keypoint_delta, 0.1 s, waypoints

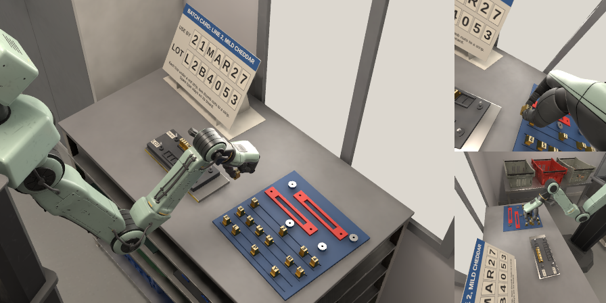R 25 1337 1160, -7 99 9, 83 1 56, 1, tips 19 42 149, 22 70 150, 8 54 76, -13 52 67. Camera 2249, 0 73 68, 100 0 0

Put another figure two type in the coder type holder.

R461502541506500499498500494t502511497i502489497m500499501r500499501
